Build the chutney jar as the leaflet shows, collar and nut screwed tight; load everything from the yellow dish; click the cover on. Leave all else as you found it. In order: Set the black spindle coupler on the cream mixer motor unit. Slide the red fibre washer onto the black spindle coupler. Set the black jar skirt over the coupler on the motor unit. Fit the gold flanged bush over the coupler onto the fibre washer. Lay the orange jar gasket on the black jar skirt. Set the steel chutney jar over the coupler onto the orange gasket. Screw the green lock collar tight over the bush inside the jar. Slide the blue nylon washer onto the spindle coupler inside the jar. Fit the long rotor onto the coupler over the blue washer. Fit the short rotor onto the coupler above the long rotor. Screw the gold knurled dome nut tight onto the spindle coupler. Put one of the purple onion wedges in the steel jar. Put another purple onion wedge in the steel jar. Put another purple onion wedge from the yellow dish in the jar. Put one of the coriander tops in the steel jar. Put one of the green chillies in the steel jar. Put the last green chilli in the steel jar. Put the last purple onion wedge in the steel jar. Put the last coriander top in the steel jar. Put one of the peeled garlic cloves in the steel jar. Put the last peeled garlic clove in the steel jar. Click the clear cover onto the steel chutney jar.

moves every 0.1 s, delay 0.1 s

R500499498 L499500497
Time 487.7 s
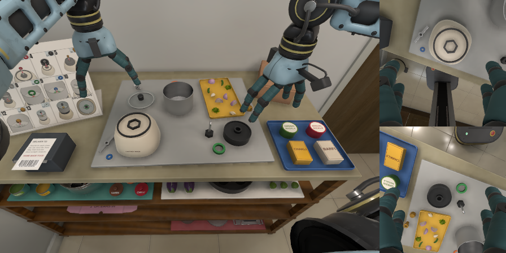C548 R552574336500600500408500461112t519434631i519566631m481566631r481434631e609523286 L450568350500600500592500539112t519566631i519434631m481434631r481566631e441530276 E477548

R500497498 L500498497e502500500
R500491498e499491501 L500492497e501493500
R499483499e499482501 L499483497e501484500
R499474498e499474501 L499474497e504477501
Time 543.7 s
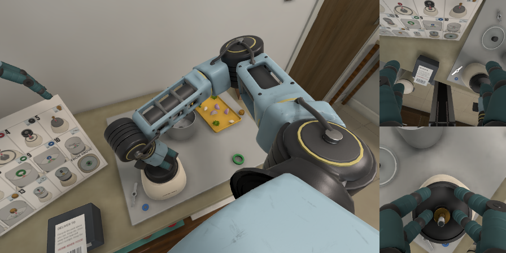C550 R480624323518591537587502451030t519477631i519523631m481522631r481477631e532556344 L406567320500600500569500572112t519566631i519434631m481434631r481566631e428529248 E454550

Rt500501500
Ri500499500
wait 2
R500490499
R500480499
R500466498
R500457498e502477502
R500459498e501472500
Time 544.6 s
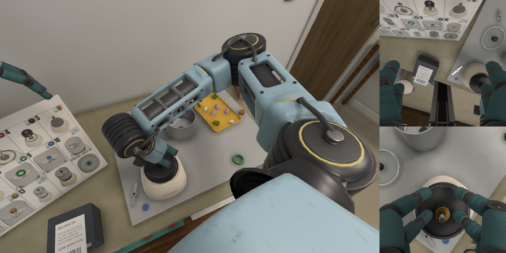C550 R480617323518591537587503451029t519477631i519523631m481522631r481477631e533553344 L406567320500600500569500572112t519566631i519434631m481434631r481566631e428529248 E454550

R500467499e501475500
R500480499e499484499
R501489499
hold
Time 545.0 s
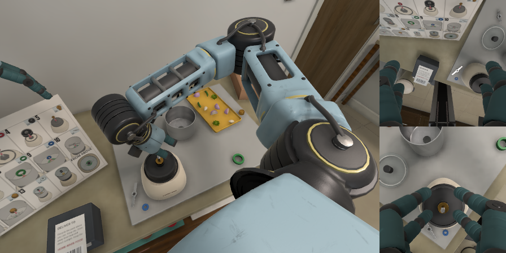C550 R480607323518591537587503451029t519477631i519523631m481522631r481477631e534546344 L406567320500600500569500572112t519566631i519434631m481434631r481566631e429529249 E454550

hold
hold
hold
B499499503
B497497510
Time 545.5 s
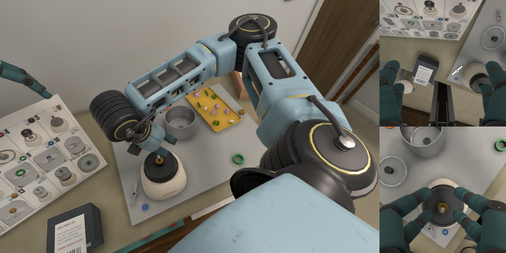C550 R481607323518591537587502451029t519477631i519523631m481522631r481477631e534546344 L406566320500600500569500572112t519566631i519434631m481434631r481566631e429529248 E454550

B493493521
B489489533
B486485544
B484482553
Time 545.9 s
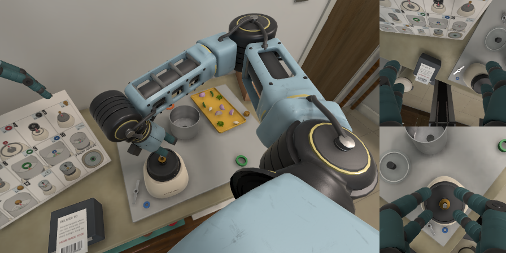C550 R481607323518591537587502451029t519477631i519523631m481522631r481477631e533546344 L407566320500600500569500572112t519566631i519434631m481434631r481566631e430529247 E454550

B482479561
B479476567
B478474573
B477473577
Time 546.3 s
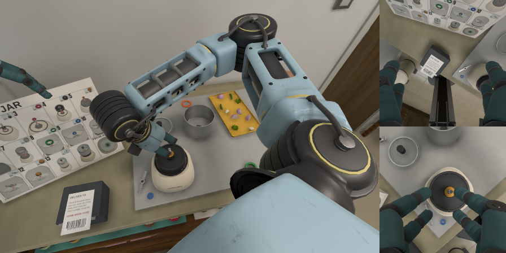C550 R481607323518591537587502451029t519477631i519523631m481522631r481477631e532546345 L407567320500600500569500572112t519566631i519434631m481434631r481566631e430529246 E454550

B477473579
B476473579
B477473578
B478474574
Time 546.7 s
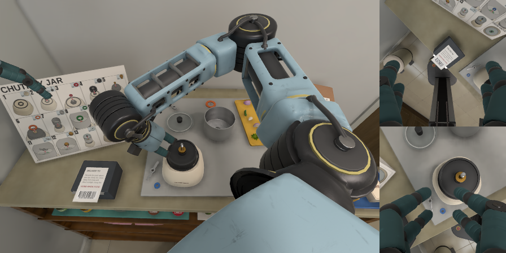C550 R481607324518591537587502451029t519477631i519523631m481522631r481477631e532546345 L406566320500600500569500572112t519566631i519434631m481434631r481566631e430529247 E454550

B479476569
B481478563
B483481556
B486484547
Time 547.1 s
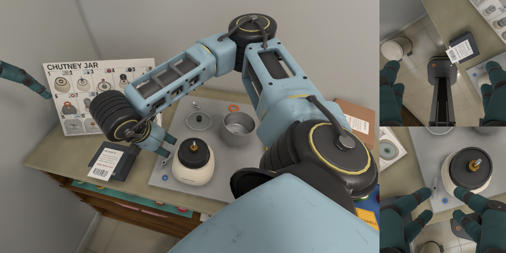C550 R480607324518591537587502451029t519477631i519523631m481522631r481477631e532546345 L406566320500600500569500572112t519566631i519434631m481434631r481566631e429529247 E454550

B489488536
B492492525
B495496514
hold
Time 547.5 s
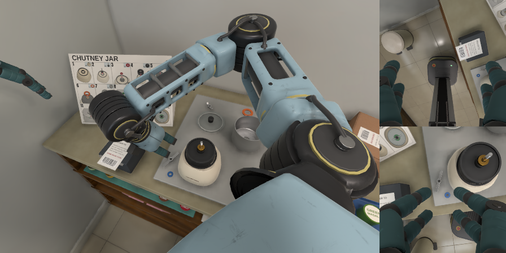C550 R480607324518591537587502451029t519477631i519523631m481522631r481477631e533546344 L406566320500600500569500572112t519566631i519434631m481434631r481566631e428529248 E454550

hold
hold
hold
hold
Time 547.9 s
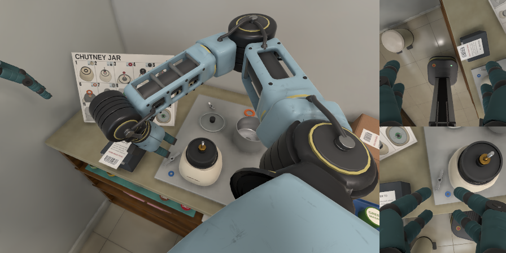C550 R481607323518591537587502451029t519477631i519523631m481522631r481477631e534546344 L406567320500600500569500573112t519566631i519434631m481434631r481566631e429529249 E454550

hold
R500499498
hold
hold
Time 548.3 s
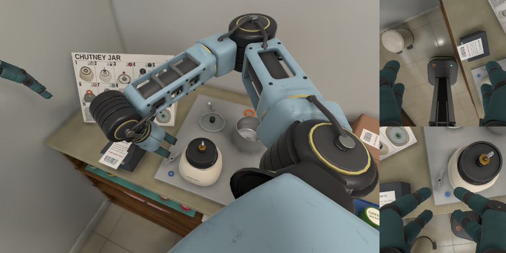C550 R480607323518591537587502451029t519477631i519523631m481522631r481477631e533546344 L406566320500600500569500572112t519566631i519434631m481434631r481566631e429529249 E454550

E493501
E470501
E439501
E412500
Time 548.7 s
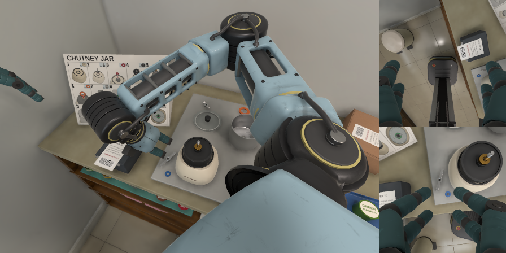C551 R471607321514591539592502461029t519477631i519523631m481522631r481477631e522546347 L398566310500600500561500579112t519566631i519434631m481434631r481566631e427529241 E448551

E403500
E416500
E447501
hold
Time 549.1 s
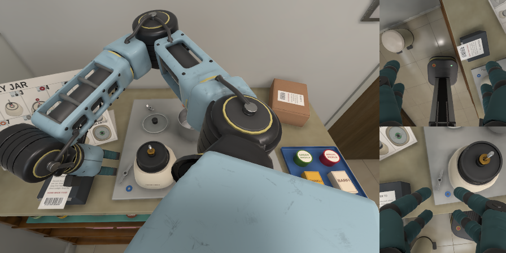C551 R441607304500591541600502496029t519477631i519523631m481522631r481477631e479546346 L376566268500600500529500596112t519566631i519434631m481434631r481566631e428529214 E427551

hold
hold
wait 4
Rt500493502i500507502m500507502r500493502
Rt500479504i500522504m500522504r500479504
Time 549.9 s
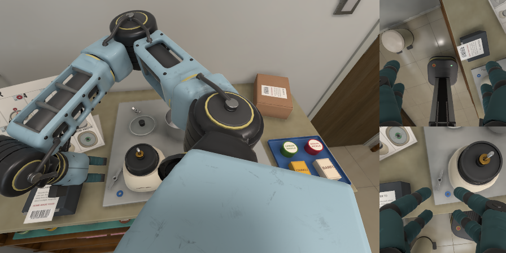C551 R439607302498591541600502499030t519477631i519523631m481523631r481477631e475546346 L375566264500600500526500597112t519566631i519434631m481434631r481566631e429529212 E425551

Rt500469501i500535501m500532502r500465501
Rt500469498i500536498m500533499r500466498
Rt500476496i500525496m500526496r500475496
Rm500515497
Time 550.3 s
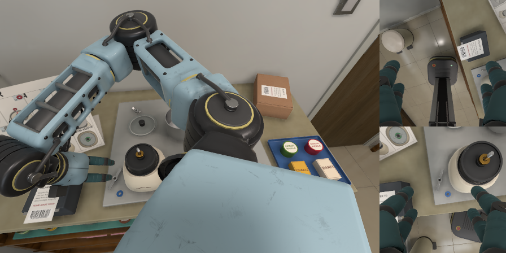C551 R439607302498591541600502499098t519443633i519557634m481555634r481443633e475546346 L375566264500600500526500597112t519566631i519434631m481434631r481566631e429529212 E425551

hold
hold
R503496506499500500500t500507500i500494500m500493500r500507500
R505494516t500512500i500488500m500488500r500512500
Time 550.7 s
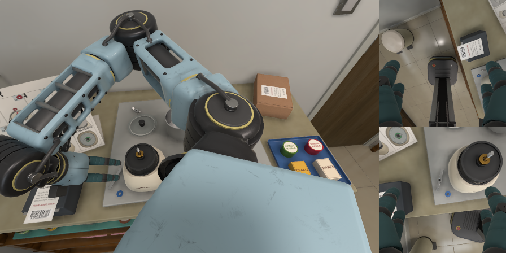C551 R439607302498591541600502499112t519434631i519565631m481565631r481435631e476545346 L375566264500600500526500597112t519566631i519434631m481434631r481566631e429529212 E425551

R508496534497500500500t500512500m500489500r500512500
R511501550495500500500t500511500i500490500m500490500r500511500
R515506565493501500500t500512498i500489499m500490499r500511499
R518510574493501500500t500512493i500489497m500490497r500511495
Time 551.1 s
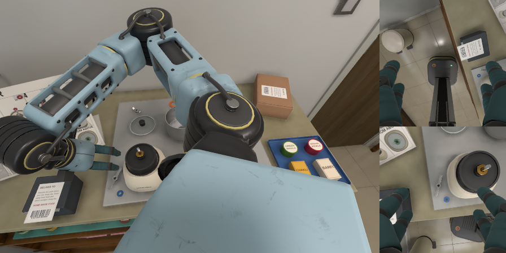C551 R441606313498593537600502499086t519450631i519552632m481552632r481449631e492547354 L375566264500600500526500597112t519566631i519434631m481434631r481566631e429529212 E425551

R520514579493501500500t500514486i500489491m500489491r500511489
R522517580493500500500t500515483i500485484m500485484r500517482
R524519580493500500500t500512487i500485484m500485484r500514485
R526521579493500500500t500505494i500488487m500488487r500511488
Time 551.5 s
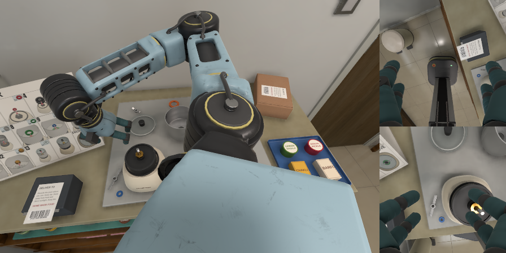C551 R446611337499596529600502498051t519469615i519536621m481536621r481466619e516550357 L375566264500600500526500597112t519566631i519434631m481434631r481566631e428529211 E425551

R528522579493501500500t500503497i500495494m500495494r500504495
R530522579493501500500t500502498i500497496m500497496r500503497
R533522578493501500500t500501500i500499500m500499500r500501500e533504490
R535522577493500500500t500503499i500495498m500495498r500505498e525505492
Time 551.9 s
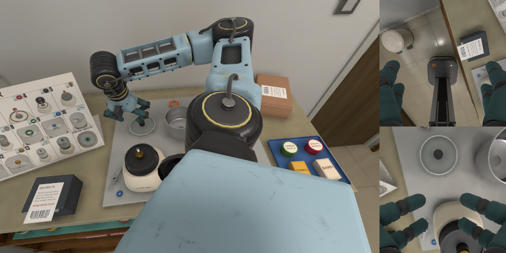C551 R454618362500598520600501497037t519474611i519527612m481527612r481473611e531552354 L375566264500600500526500597112t519566631i519434631m481434631r481566631e428529211 E425551

R537522575493500500500t500501500i500500499m500499500r500501500
R538523574493501500500t500503498i500496498m500496498r500504498
R539525573493501500500t500499500i500501499m500501499r500498500
R540528571493501500500r500498500
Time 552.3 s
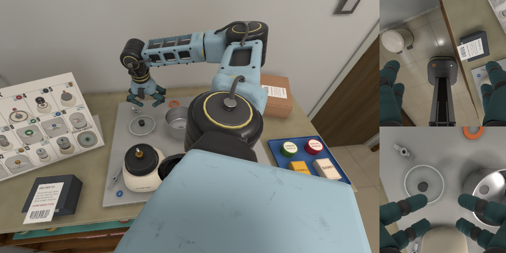C551 R465625385500599511600500497032t519476610i519524610m481524611r481476610e535553353 L375566264500600500526500597112t519566631i519434631m481434631r481566631e428529211 E425551

R538535565493501500500
R535543559494500501500
R530545549496500501500
R524542540498500500500
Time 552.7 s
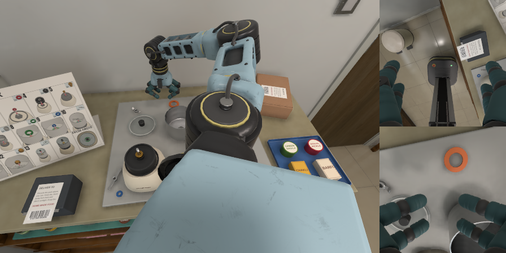C551 R477637405500600501600500496035t519474610i519526610m481526610r481474610e526553355 L375566264500600500526500597112t519566631i519434631m481434631r481566631e428529211 E425551

R516533528
R509525517
R504515508
hold
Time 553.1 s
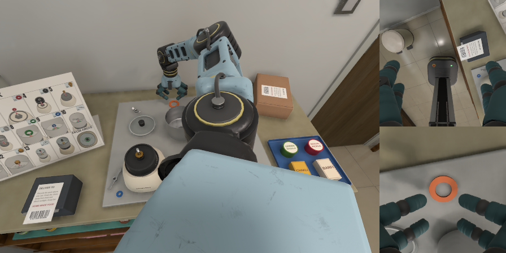C551 R482648414500600499600500496035t519474610i519526610m481526610r481474610e517556356 L375566263500600500526500597112t519566631i519434631m481434631r481566631e428529211 E425551

hold
hold
hold
hold
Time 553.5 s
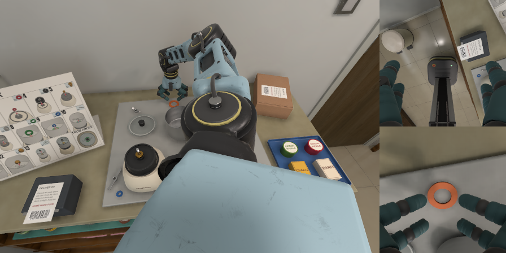C551 R482650415500600500600500496035t519474610i519526610m481526610r481474610e516557356 L375566263500600500526500597112t519566631i519434631m481434631r481566631e428529211 E425551

R501507497
R501514497
R502522496
R502524496
R502522497
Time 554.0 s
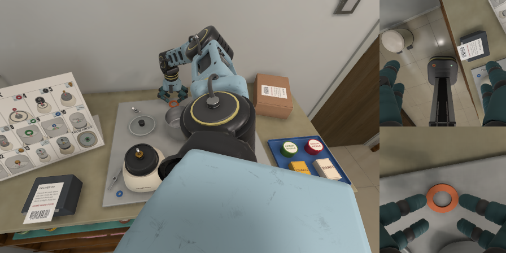C551 R482654414500600500600500496035t519474610i519526610m481526610r481474610e512560356 L375566263500600500526500597112t519566631i519434631m481434631r481566631e428529211 E425551

R501517497
R501510498
R501504498
hold
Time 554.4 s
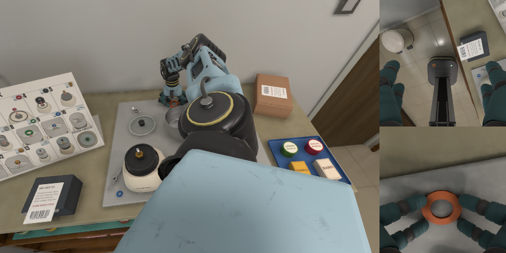C551 R483660414500600500600500496035t519475610i519526610m481526610r481474610e510563355 L375566263500600500526500597112t519566631i519434631m481434631r481566631e428529211 E425551

hold
hold
Rt500503499i500496499m500496499r500504499
hold
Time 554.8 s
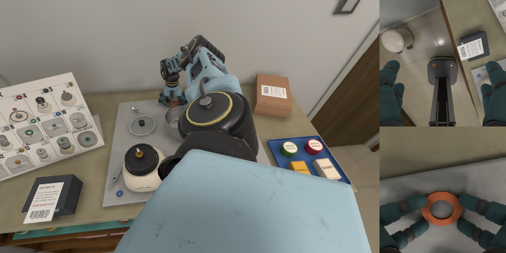C551 R482660414500600500600500496034t519475610i519525610m481525610r481475610e509563356 L375566264500600500526500597112t519566631i519434631m481434631r481566631e428529212 E425551

Rt500503499
Rt500505500i500497500m500495500r500505500
Rt500505500i500500499m500495500r500505500
Rt500500499m500495500r500505500
Rt500502498i500497498m500497498r500501498
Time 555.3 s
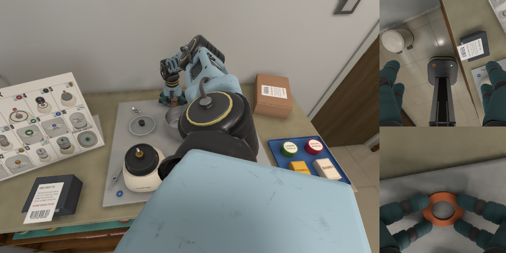C551 R482660414500600500600500496029t519478610i519523609m481522610r481480610e510563356 L375566264500600500526500597112t519566631i519434631m481434631r481566631e429529211 E425551

Ri500497499r500501498
Rm500498498
Rt500501500
hold
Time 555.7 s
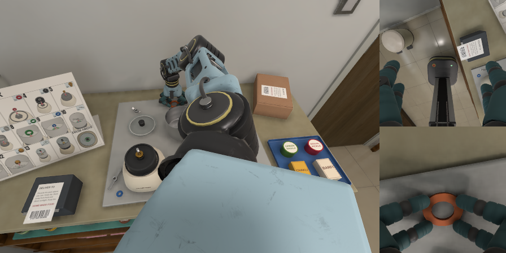C551 R482660414500600500600500496027t519478609i519522609m481520609r481479608e509563355 L375566264500600500526500597112t519566631i519434631m481434631r481566631e428529211 E425551

R501496498
R501492498
R501485498
R501479498
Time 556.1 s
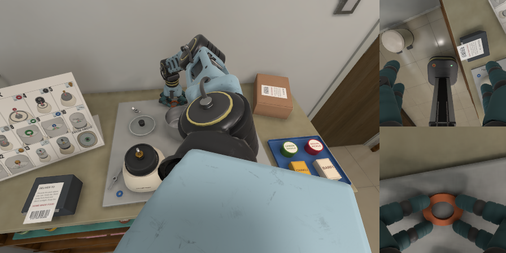C551 R483659414500600500600500496027t519478609i519521608m481520608r481480608e511562355 L375566263500600500526500597112t519566631i519434631m481434631r481566631e429529211 E425551

R501478497
R501481497r500501500
R501487498
hold
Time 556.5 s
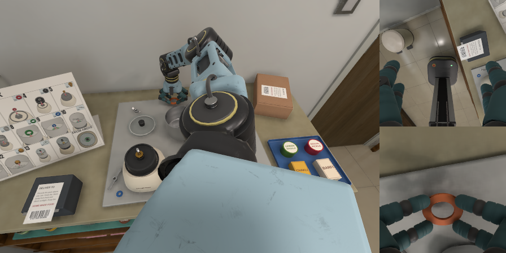C551 R482653414500600500600500496027t519478609i519521608m481520608r481480608e515558356 L375566263500600500526500597112t519566631i519434631m481434631r481566631e428529211 E425551

R500496498
hold
hold
hold
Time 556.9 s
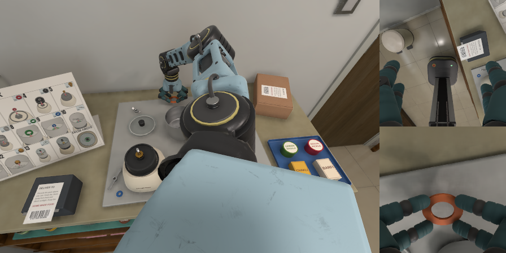C551 R482652414500600500600500496026t519479609i519521608m481520608r481480609e515558356 L375566263500600500526500597112t519566631i519434631m481434631r481566631e428529211 E425551

hold
hold
R501498498
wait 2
Rm500500501
hold
Rt500501499
Rm500499500r500501500
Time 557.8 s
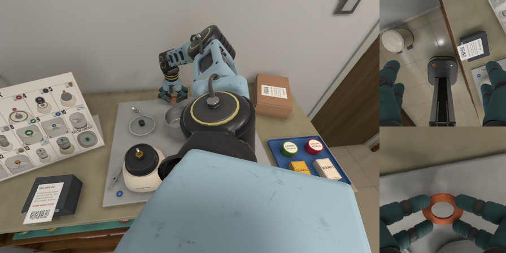C551 R482652414500600500600500496026t519479609i519521608m481520609r481480609e515558356 L375566263500600500526500597112t519566631i519434631m481434631r481566631e428529211 E425551

hold
R500494496500501500500
R499486491
R497474479500503500500t500501500i500498499
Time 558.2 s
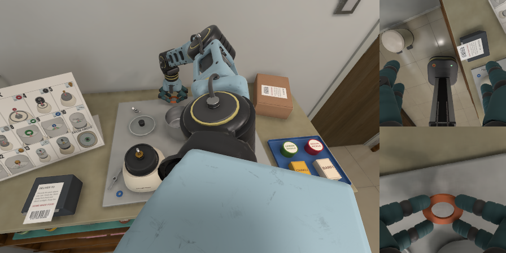C551 R482651414500600500600500495026t519479608i519521609m481520609r481480609e517557356 L375566263500600500526500597112t519566631i519434631m481434631r481566631e428529211 E425551

R493463464500506501500m500499499
R489455448500509501500
R486452436501511501500e554494485
R484454427501512500500e546499485
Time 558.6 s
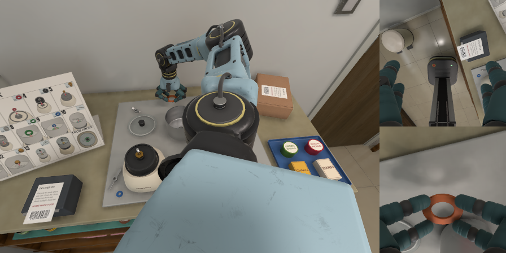C551 R480641403500600500599500489026t519479609i519521608m481520609r481480609e533553353 L375566263500600500526500597112t519566631i519434631m481434631r481566631e428529211 E425551

R482461420501513500500e536502486
R481467416501514500500e526500489
R481471414500515500500e516501492
R481472412500515500500e508500496
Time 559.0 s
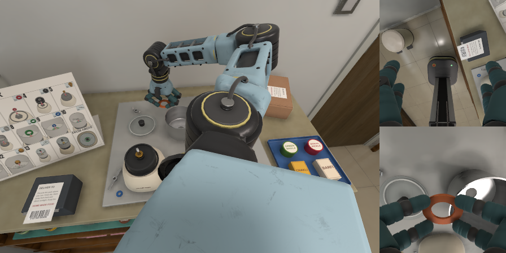C551 R474629379500600502597501475026t519479609i519521608m481520609r481480609e543553349 L375566263500600500526500597112t519566631i519434631m481434631r481566631e428529211 E425551

R481473412500515500500e501500500
R481474411500514501500e491499504
R482474412499514501500e483498508
R483476417499513500500e475499511
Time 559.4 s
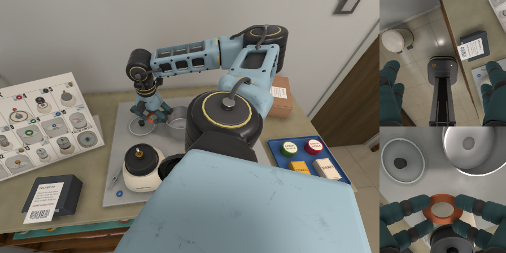C551 R468621352499600504592502460026t519479609i519521608m481520609r481480609e543553350 L375566264500600500526500597112t519566631i519434631m481434631r481566631e428529212 E425551

R485480424499512500500
R488488438499510500500
R492498455499507500500
R496504471499505500500
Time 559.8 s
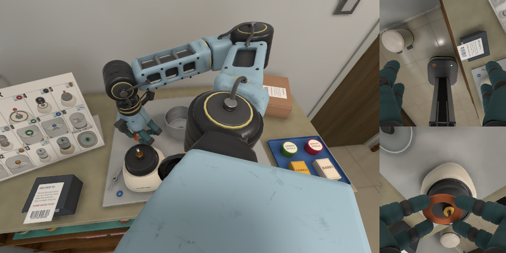C551 R463615330499600504586503449026t519479609i519521608m481520609r481480609e534552353 L375567264500600500526500597112t519566631i519434631m481434631r481566631e428529211 E425551

hold
R500502492
hold
hold
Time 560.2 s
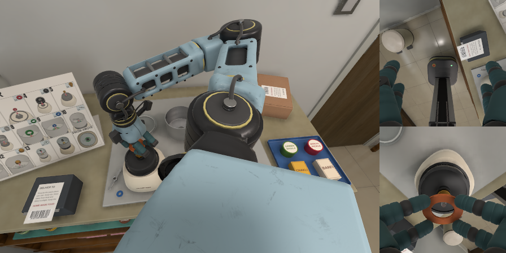C551 R462617325500600504584502446026t519479609i519521608m481520609r481480609e531552354 L375566264500600500526500597112t519566631i519434631m481434631r481566631e428529211 E425551

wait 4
R501500499
hold
hold
R501507499499500500500
R501515499
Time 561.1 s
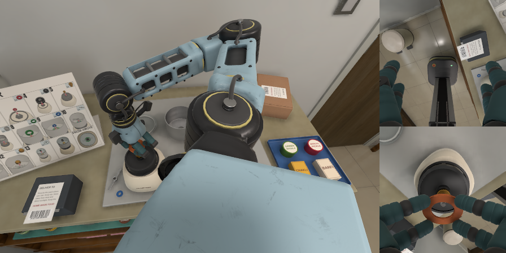C551 R462617325500600503584502446026t519479609i519521608m481520609r481480609e531552354 L375566264500600500526500597112t519566631i519434631m481434631r481566631e428529211 E425551

R501523498498500501500
R501527498498500501500
R501525498498500501500
R501520498
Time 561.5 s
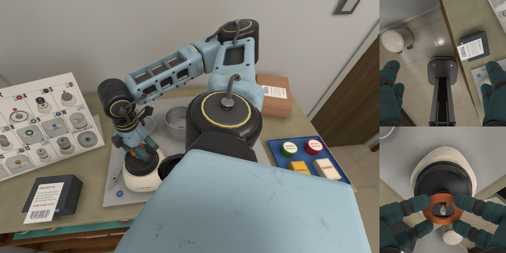C551 R462624325499600501584501446026t519479609i519521608m481520609r481480609e530552354 L375566264500600500526500597112t519566631i519434631m481434631r481566631e428529211 E425551

R501516498
R501513498
R501512499
R501511499
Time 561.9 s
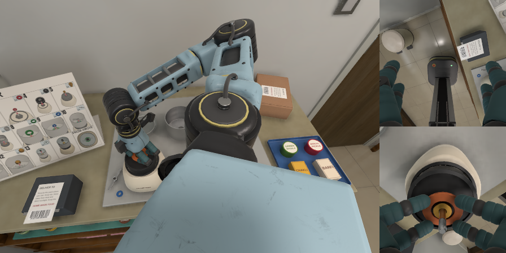C551 R462629325499600500584501446026t519479609i519521608m481520609r481480609e529553355 L375566264500600500526500597112t519566631i519434631m481434631r481566631e428529211 E425551

hold
Rt500501500i500499500
Rm500499500
Rt500499500i500501500m500501500r500499500
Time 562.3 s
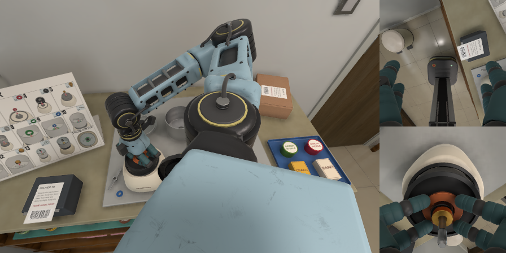C551 R462632325499600500584501446027t519478609i519522609m481521609r481479609e528553355 L375566264500600500526500597112t519566631i519434631m481434631r481566631e428529211 E425551

Rt500497500i500502500m500502500r500497500
Ri500502500m500503500
Rr500497500
Ri500501500m500502500
